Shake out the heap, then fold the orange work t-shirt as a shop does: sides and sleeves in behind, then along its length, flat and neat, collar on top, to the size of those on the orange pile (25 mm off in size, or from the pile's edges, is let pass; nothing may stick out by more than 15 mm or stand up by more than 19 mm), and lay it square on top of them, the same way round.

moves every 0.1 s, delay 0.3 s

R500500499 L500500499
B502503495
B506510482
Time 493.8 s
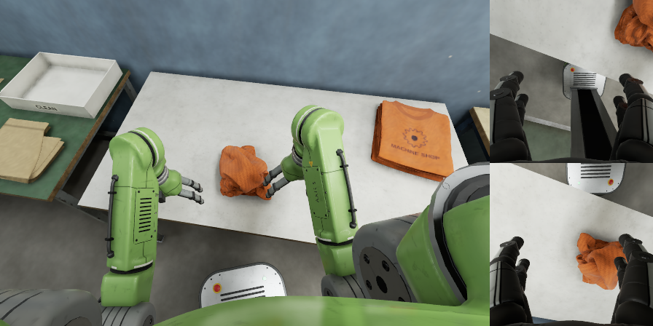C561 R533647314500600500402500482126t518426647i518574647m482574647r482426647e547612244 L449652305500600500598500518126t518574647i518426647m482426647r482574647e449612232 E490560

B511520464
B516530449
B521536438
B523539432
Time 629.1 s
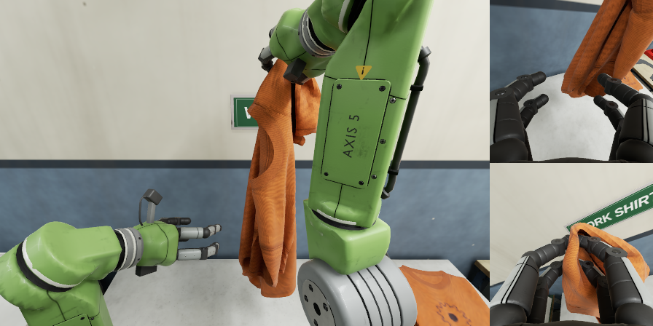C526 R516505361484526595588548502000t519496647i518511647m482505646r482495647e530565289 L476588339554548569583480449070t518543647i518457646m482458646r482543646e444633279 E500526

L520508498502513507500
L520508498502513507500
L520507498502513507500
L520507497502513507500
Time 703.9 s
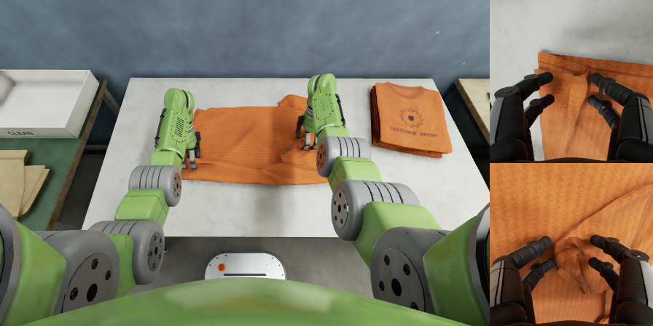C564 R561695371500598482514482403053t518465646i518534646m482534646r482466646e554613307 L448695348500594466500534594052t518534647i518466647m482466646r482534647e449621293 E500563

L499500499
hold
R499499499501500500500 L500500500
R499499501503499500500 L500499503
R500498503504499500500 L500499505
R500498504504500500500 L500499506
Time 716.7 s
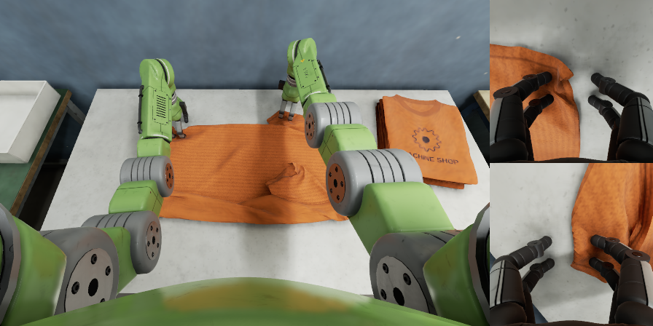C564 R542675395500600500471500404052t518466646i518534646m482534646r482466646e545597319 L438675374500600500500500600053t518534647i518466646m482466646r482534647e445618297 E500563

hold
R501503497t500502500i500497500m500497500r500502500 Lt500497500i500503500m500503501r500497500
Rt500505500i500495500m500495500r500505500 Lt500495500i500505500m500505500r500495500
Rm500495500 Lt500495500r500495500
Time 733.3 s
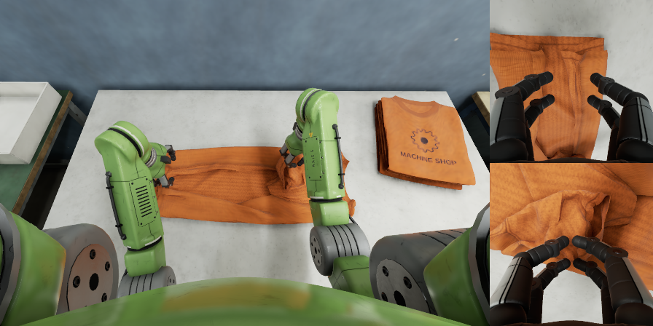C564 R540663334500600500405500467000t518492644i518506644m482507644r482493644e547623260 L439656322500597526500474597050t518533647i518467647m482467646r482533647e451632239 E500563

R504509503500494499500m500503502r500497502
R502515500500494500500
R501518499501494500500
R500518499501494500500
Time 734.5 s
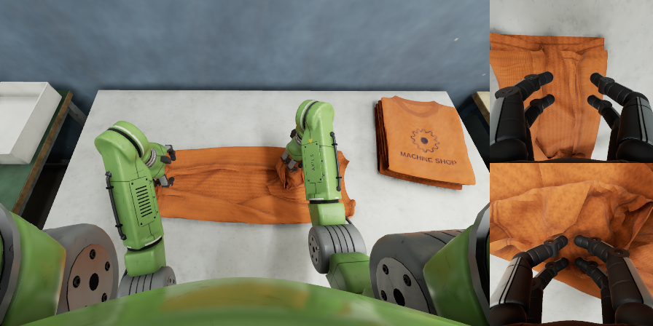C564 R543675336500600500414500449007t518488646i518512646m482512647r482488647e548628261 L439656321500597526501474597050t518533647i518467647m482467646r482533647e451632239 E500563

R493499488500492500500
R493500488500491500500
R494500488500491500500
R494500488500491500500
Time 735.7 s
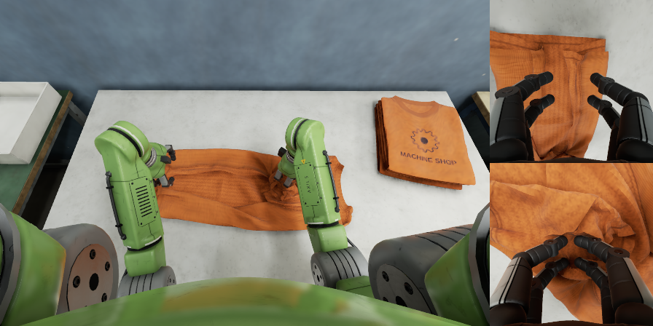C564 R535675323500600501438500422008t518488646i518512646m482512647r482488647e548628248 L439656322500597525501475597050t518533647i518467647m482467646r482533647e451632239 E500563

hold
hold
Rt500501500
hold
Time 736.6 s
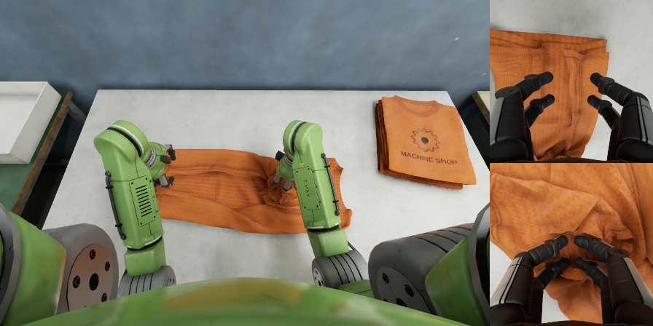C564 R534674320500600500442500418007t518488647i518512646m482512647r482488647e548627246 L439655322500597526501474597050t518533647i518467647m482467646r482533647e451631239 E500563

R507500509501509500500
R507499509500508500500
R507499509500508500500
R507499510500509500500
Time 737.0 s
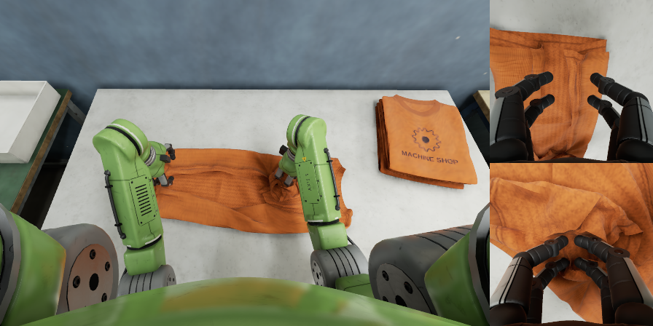C564 R536674324500600500433500426007t518489646i518512646m482512647r482488647e548628249 L439654321500597526501474597050t518533647i518467647m482467646r482533647e451631240 E500563

R507500509500509500500
R507500509500509500500
R507500509501508500500
R506499509501508500500
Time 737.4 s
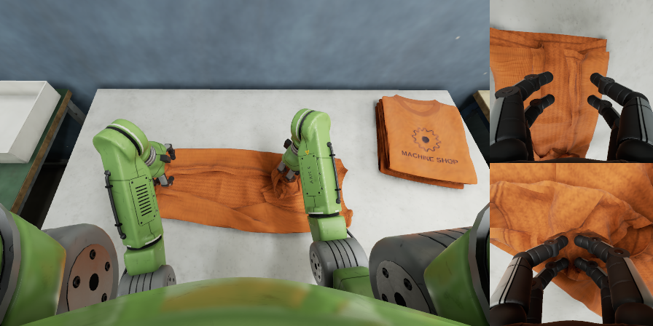C564 R539673329500600500424500435007t518489646i518512646m482512647r482488647e548628253 L439654321500597526501474597050t518533647i518467647m482467646r482533647e451631240 E500563

R506499508500508500500
R506499509500509499500
R505499506
R502499502500502500500
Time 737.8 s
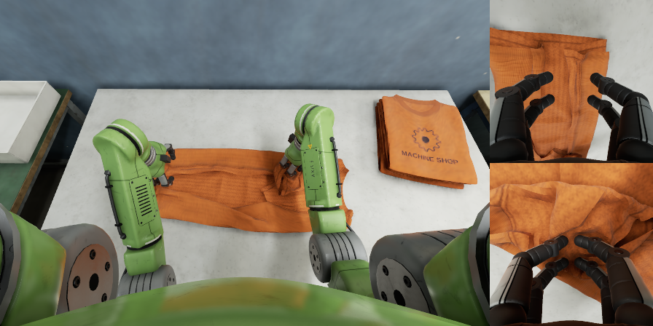C564 R542673333499600500417500444007t518489646i518512646m482512647r482488647e548628257 L439654321500597526500474597050t518533647i518467647m482467646r482533647e451631240 E500563

hold
hold
R500500499
hold
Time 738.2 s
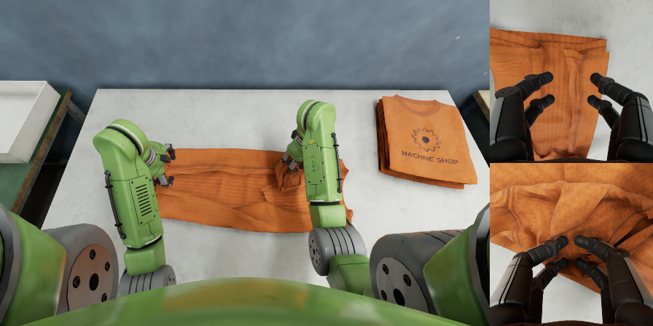C564 R543673335500600500413500450007t518489646i518512646m482512647r482488647e548628260 L439654321500597525501475597050t518533647i518467647m482467646r482533647e451631239 E500563

R500497499
R500491499
R500486499
R500484499
R498485498500502500500t500495501i500505501m500505500r500495500
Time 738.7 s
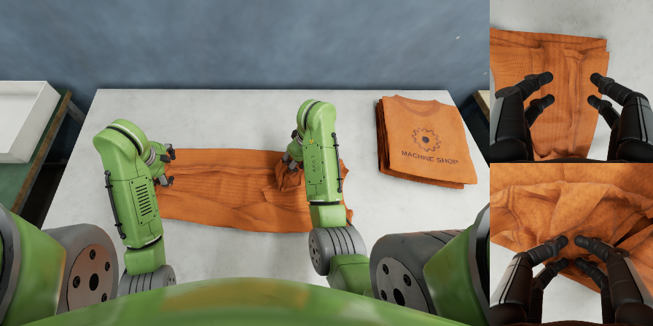C564 R543673335500600500413500450007t518489646i518512646m482512647r482488647e548628260 L439654321500597525501475597050t518533647i518467647m482467646r482533647e451631239 E500563

R495488495500508500500t500489501i500510501m500511500r500490500
R491490491500513500500t500485500i500515500m500515500r500485500
R490490490500514500500t500483500i500517500m500517500r500483500
R490491490500514500500i500513500m500513500r500487500e499493492 Le500501500
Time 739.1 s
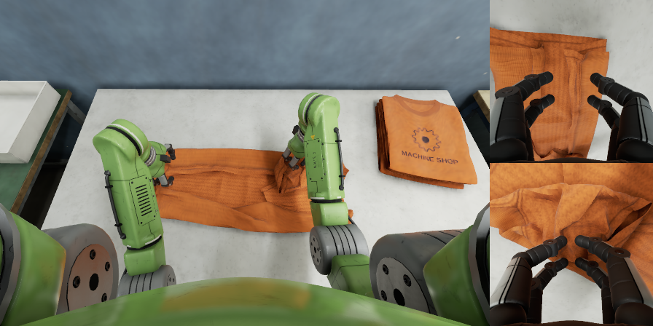C564 R543667334500600500412500452013t518486647i518514647m482514647r482486647e548625260 L439654321500597526501474597050t518533647i518467647m482467646r482533647e451631239 E500563

R489491490500514500500e499491492 Le500502500
R489491490500515500500
R489491490500515500500
R490490490500514500500
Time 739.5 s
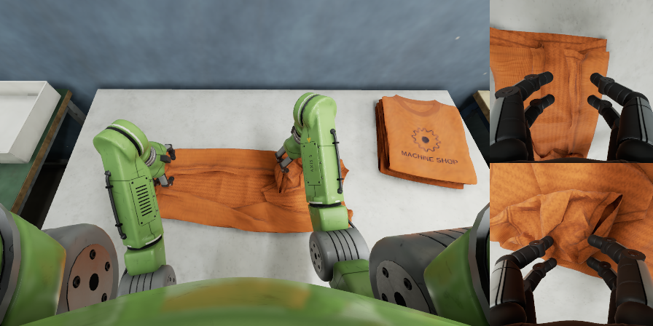C564 R538663331500600500404500471048t518467647i518532647m482532647r482468647e547624258 L439655321500597526500474597050t518533647i518467647m482467646r482533647e451632239 E500563

R490490490500514501500
R492492492500512501500
R495496495500507500500
hold
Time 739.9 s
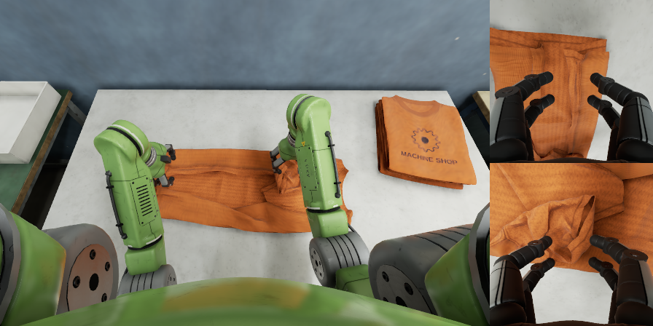C564 R534660327500600501400500491051t518466647i518533647m482534647r482466647e547623255 L439655321500597526500474597050t518533647i518467647m482467646r482533647e451633240 E500563

hold
R499510500499503500500
R497520501499507501500e500509500
R495525502500510501500e500509499
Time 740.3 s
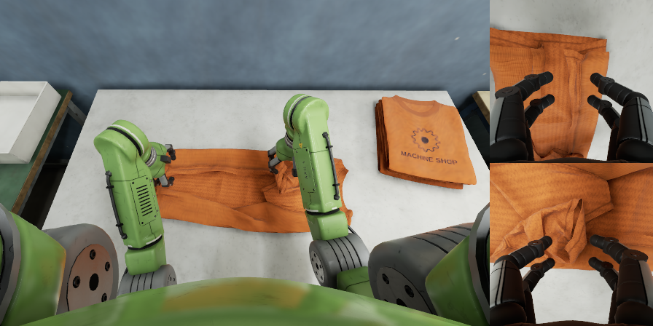C564 R532658325500600501400500501051t518466647i518533647m482534647r482466647e547622254 L439655321500597526500474597050t518533647i518467647m482467646r482533647e451633240 E500563

R495524501500509500500
R497518500500506500500
R499512499
R500509499
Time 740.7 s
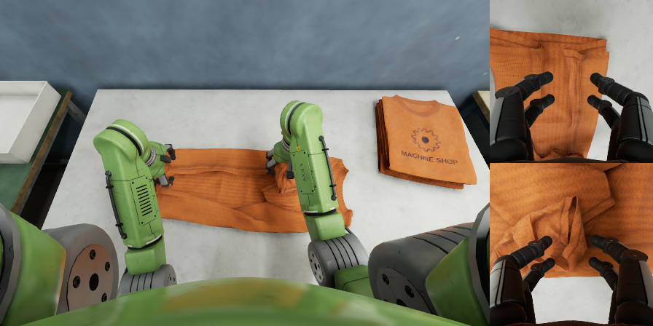C564 R531666326500600499401500511051t518466647i518533647m482534647r482466647e546624254 L439654321500597526501474597050t518533647i518467647m482467646r482533647e451632240 E500563

R500508499
R501505499
hold
R500500499
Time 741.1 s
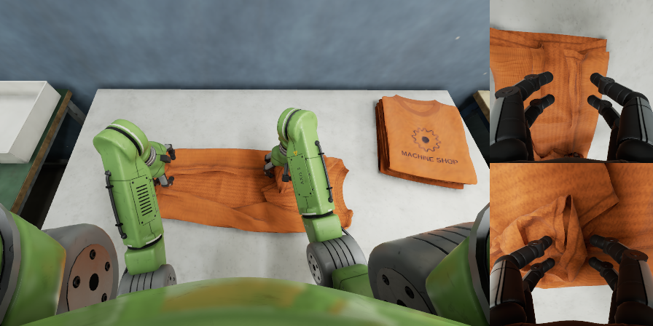C564 R530671326500600499401500514051t518466647i518533647m482534647r482466647e546628254 L439654321500597526501474597050t518533647i518467647m482467646r482533647e451632240 E500563

hold
Rt500503500i500497500m500497500r500503500
Rt500506500i500495500m500494500r500506500
Ri500495500
Rt500506500i500494500m500494500r500506500
Rt500506500i500494500m500494500r500506500
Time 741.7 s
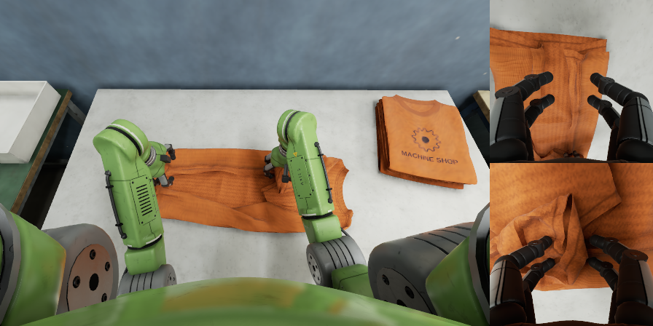C564 R530672326500600499401500514050t518467647i518533647m482533647r482467647e547628254 L439654321500597526501474597050t518533647i518467647m482467646r482533647e451632240 E500563

Rt500506500i500494500m500494500r500506500
Rt500506500i500494500m500494500r500506500
Rt500506500i500494500m500494500r500506500
Rt500506500i500494500m500494500r500506500
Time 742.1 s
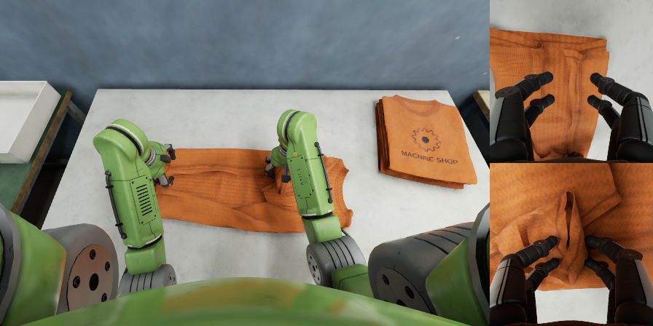C564 R530672326500600499401500514035t518475647i518526647m482526647r482474647e546628254 L439654321500597526501474597050t518533647i518467647m482467646r482533647e451632240 E500563

Rt500506500i500494500m500494500r500506500
Rt500506500i500494500m500494500r500506500
Rt500506500i500494500m500494500r500506500
Rt500506499i500494499m500494499r500506499
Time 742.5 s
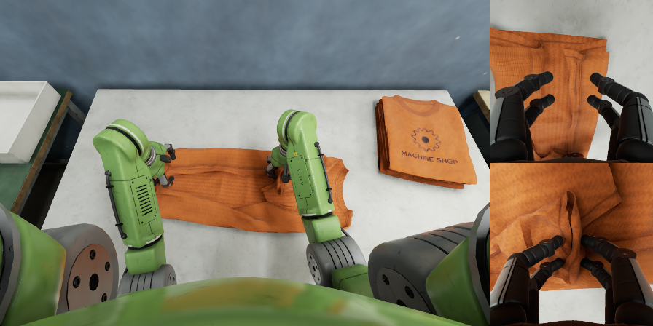C564 R530672326500600499401500514020t518483647i518519647m482519647r482481647e547628254 L439654321500597526501474597050t518533647i518467647m482467646r482533647e451632240 E500563

Rt500506499i500494499m500494499r500506499
Rt500506500i500494500m500494500r500506500
Ri500495500m500495500r500505500
Rt500506500i500494500m500494500r500506500
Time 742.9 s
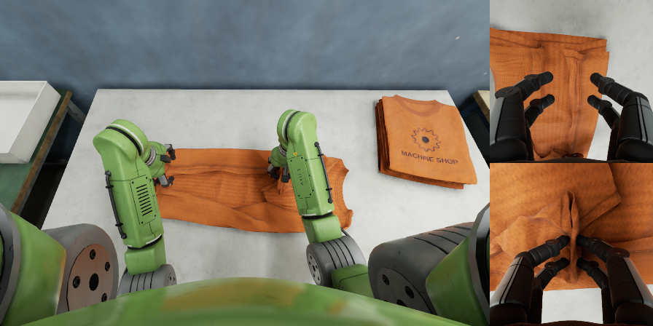C564 R530672326500600499401500514006t518490647i518512647m482512647r482488647e547628254 L439654321500597526501474597050t518533647i518467647m482467646r482533647e451632240 E500563

Rt500507499i500492499m500493499r500507499
Rt500503498i500496498m500492499r500508499
Rt500511495i500485493m500487494r500513494
Rt500524487i500468481m500469481r500531481
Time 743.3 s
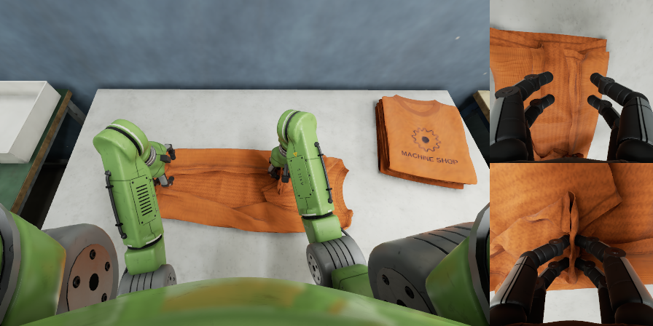C564 R530672326500600499401500514001t518493648i518510648m482509648r482492648e547628254 L439654321500597526500474597050t518533647i518467647m482467646r482533647e451632240 E500563

Rt500534478i500455467m500456466r500544466
Rt500536474i500451461m500453461r500547461
Ri500451462
hold
Rm500453462
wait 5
Rt500536475
hold
hold
R500494497500496500500
R499489494500492500500
R499487493500490500500
R499487493500490500500
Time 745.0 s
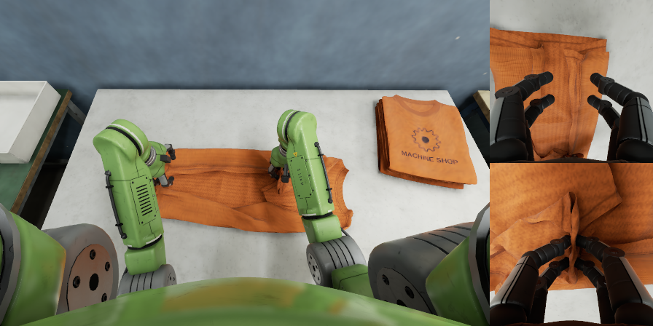C564 R530672326500600499401500514000t518495648i518510648m482508648r482492648e547628254 L439654321500597526500474597050t518533647i518467647m482467646r482533647e451632240 E500563

R499490492500487500500
R499493491500483500500
R498495490500481500500
R498495490500481500500
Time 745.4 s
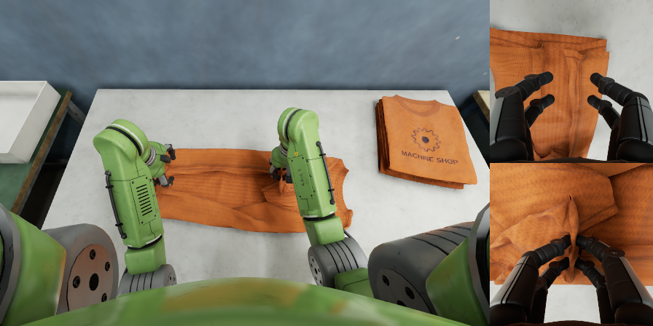C564 R530668324500600499400500501000t518495648i518510648m482508648r482492648e547626252 L439654321500597526501474597050t518533647i518467647m482467646r482533647e451632240 E500563

R498495490500481500500
R499495490500481500500
R499495490500480500500
R499495491500482500500r500546462
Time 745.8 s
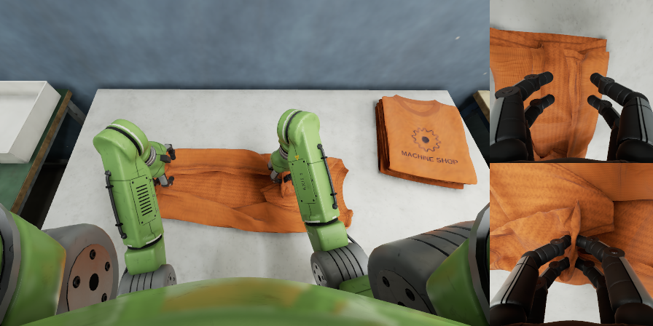C564 R529665320500600500403500476000t519495648i518510648m482508648r482493648e547624249 L439654321500597525501475597050t518533647i518467647m482467646r482533647e451632240 E500563

R499496494500489500500
hold
hold
hold
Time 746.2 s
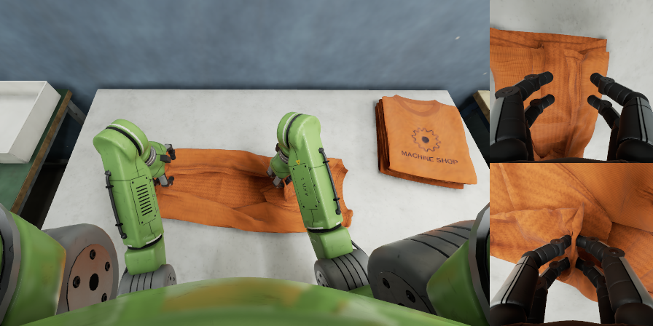C564 R528663317500600500413500450000t519495648i518510648m482508648r482493648e548621245 L439654321500597526500474597050t518533647i518467647m482467646r482533647e451632240 E500563

hold
hold
hold
R500500499500499500500
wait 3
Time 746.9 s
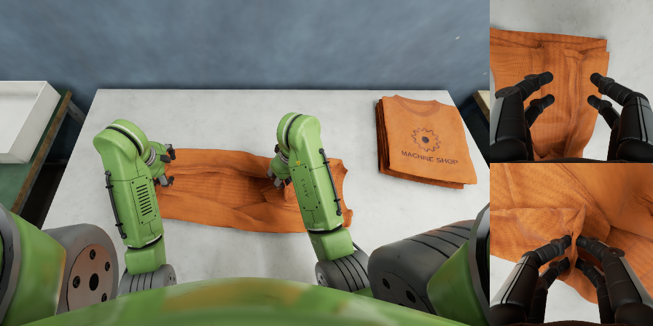C564 R528663316500600499415500448000t519495648i518510648m482508648r482493648e548621245 L439654321500597526500474597050t518533647i518467647m482467646r482533647e451632240 E500563

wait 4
R499503499503498497500
R498507498505496493500
R498510496506495491500
R498510496507495491500
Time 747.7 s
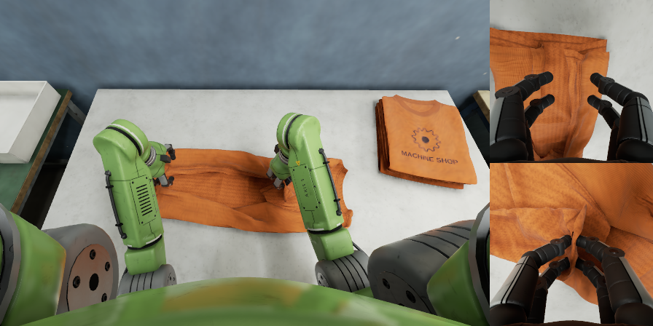C564 R528663316500600500415500447000t519495648i518510648m482508648r482493648e548621245 L439654321500597526501474597050t518533647i518467647m482467646r482533647e451632240 E500563

R498510496507495492500
R498510497507495492500
R498510497506496491500
R498509497506496492500
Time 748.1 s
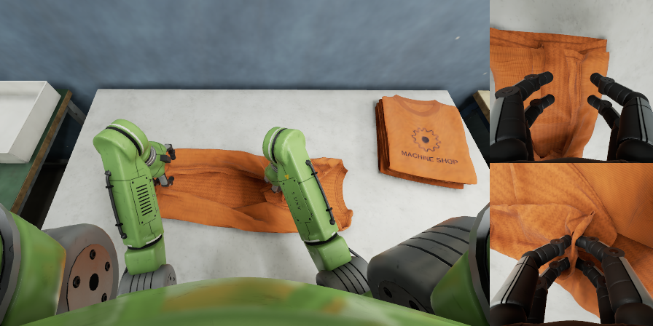C564 R528667316512599509420516442000t519495648i518510648m482507648r482493648e550624242 L439654321500597526500474597050t518533647i518467647m482467646r482533647e451632240 E500563

R499506498504497495500
hold
hold
hold
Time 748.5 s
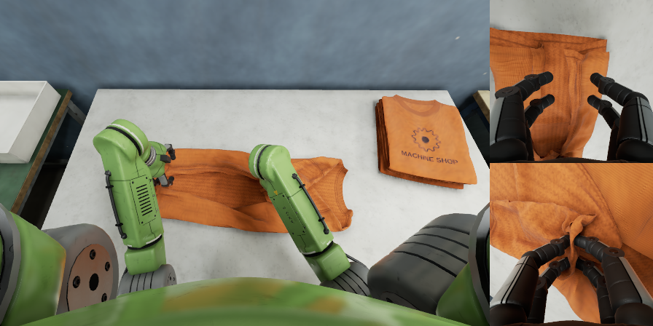C564 R527671315523596519426530439000t519495648i518509648m482507648r482493648e552626239 L439654321500597526500474597050t518533647i518467647m482467646r482533647e451632240 E500563

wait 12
Rt500534476i500453464m500455464r500545464
R500500500t500520486i500467478m500469478r500531478
Rt500494497i500498495m500500495r500500495
R500500501t500477499i500519499m500521499r500479499
Rt500475500i500524500m500524500r500475500
R500500501m500522501r500477501
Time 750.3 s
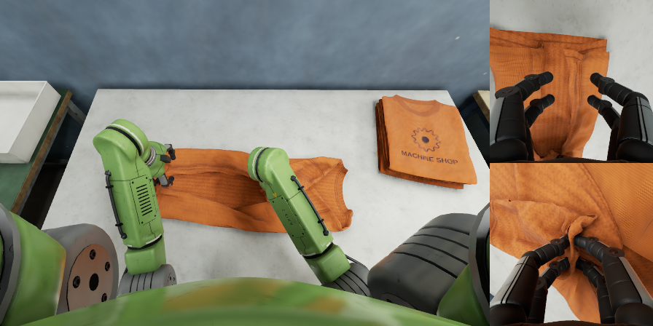C564 R527671315523595519427530439000t519495648i518509648m482508648r482493648e552626238 L439654321500597526501474597050t518533647i518467647m482467646r482533647e451632240 E500563

R498500499t500494500i500509500m500509500r500491500
R496499497i500502500m500502500r500499500
R494499496i500498500m500498500
R494499496t500505499i500491499m500492499r500508499
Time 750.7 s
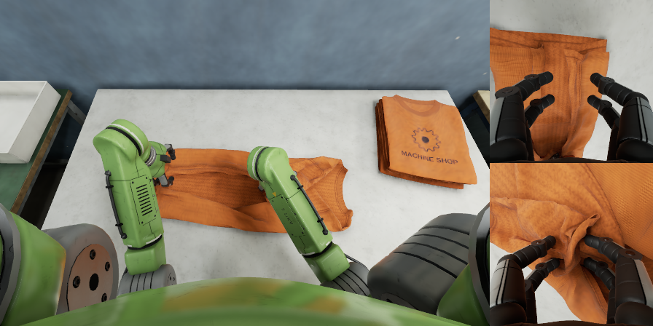C564 R527672316523595519427530439043t519470647i518529647m482529646r482471646e552626239 L439654321500597526501474597050t518533647i518467647m482467646r482533647e451632240 E500563

R495500496t500510498i500485497m500486497r500513497
R495500496t499500500i500502500m500501500r500499500
R493499495t500496501
R491499494t500495501m500508502
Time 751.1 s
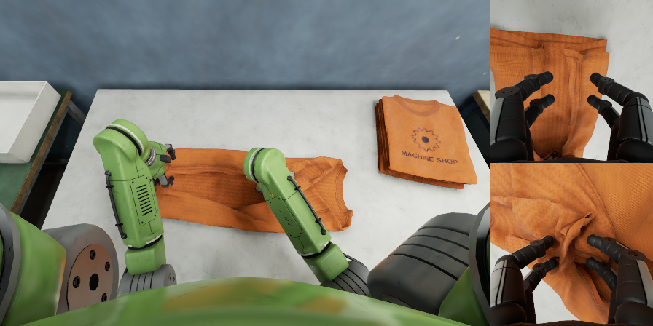C564 R525671314523595519427530439042t519470646i518528646m482529646r482471646e552626239 L439654321500597526500474597050t518533647i518467647m482467646r482533647e451632240 E500563

R490499494r500497501
R489499494
R490498494
R490498494
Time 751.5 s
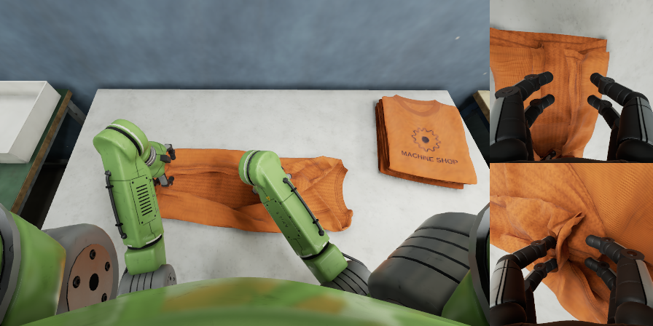C564 R522671313524595519427531439042t518471646i518528646m482528646r482471646e552626239 L439654321500597526501474597050t518533647i518467647m482467646r482533647e451632240 E500563

R490499493
R490497493
R494488491498500502500
R497478489496500505500
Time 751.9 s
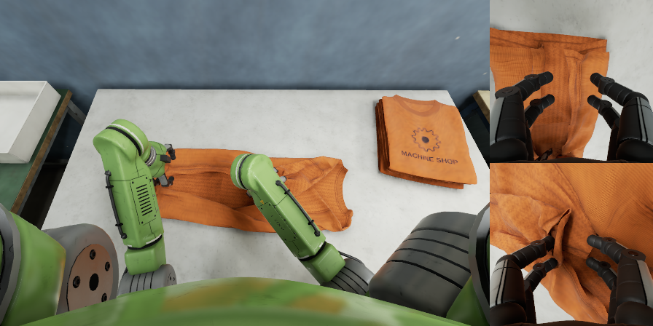C564 R518671310524595519427531439043t519470646i518529646m482530647r482470647e552626240 L439654321500597526501474597050t518533647i518467647m482467646r482533647e451632240 E500563

R498473487496500506500
R499473487496500505500
R503476485499500504500
R507478482502500504500
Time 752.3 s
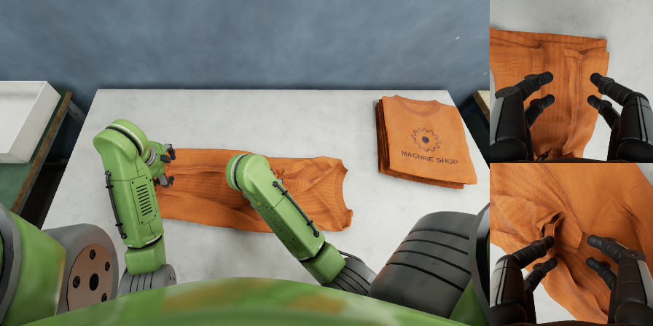C564 R515666307521596517426527438043t519470646i518530646m482530647r482470647e552624240 L439654321500597526500474597050t518533647i518467647m482467646r482533647e451632240 E500563

R509480480504500503500e519490481
R509480481505499503500
R508481481505499503500
R508482483505500502500e518498487
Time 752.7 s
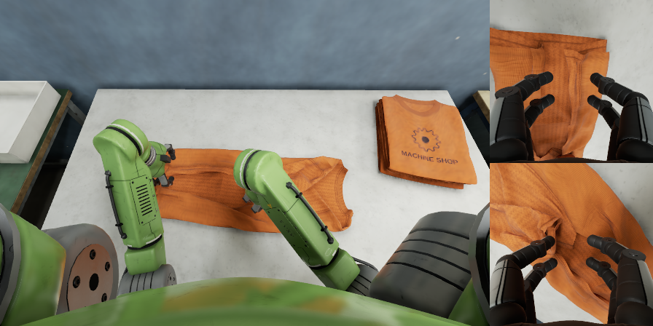C564 R515656300514598516425521438043t519470646i518530646m482530647r482470647e556619236 L439654321500597526501474597050t518533647i518467647m482467646r482533647e451632240 E500563

R505488489503500501500e510500494
hold
hold
hold
